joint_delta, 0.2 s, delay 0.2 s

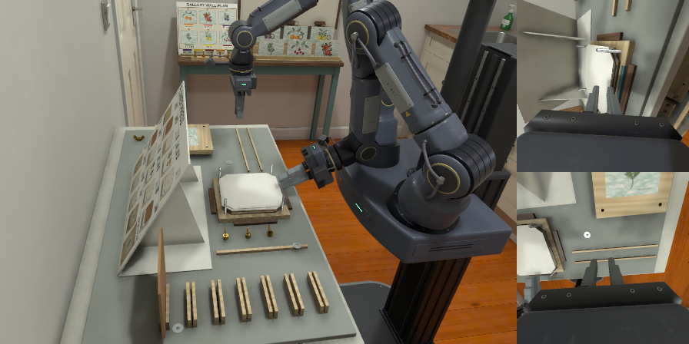R joints -14 21 -22 101 -14 58 2, 443 -277 158, -1 0 -100, -1 -100 0, 20. L joints -59 64 5 132 -115 74 82, 356 -36 66, 89 -1 -46, -46 1 -89, 14. Torso joints 532. Base. Camera 635 825 656, -20 -82 -53, -98 19 7

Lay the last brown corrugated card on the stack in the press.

L496495505503509501497500 B500500500
